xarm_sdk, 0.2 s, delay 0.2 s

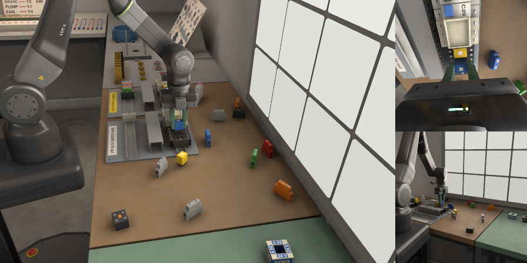R 494 -69 923, 0 0 -100, 97 -23 0, 27. Base. Camera 135 -936 1494, 37 76 -54, 90 -43 3
arm.set_servo_cartesian([493.6, -68.8, 923.4, -180.0, 0.1, 76.4])
arm.set_gripper_position(208)
base.move(0.0, 0.0, 0.0)

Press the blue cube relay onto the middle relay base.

arm.set_servo_cartesian([494.4, -66.4, 911.1, -180.0, 0.1, 76.4])
arm.set_gripper_position(0)
base.move(-0.1, -0.1, 0.0)
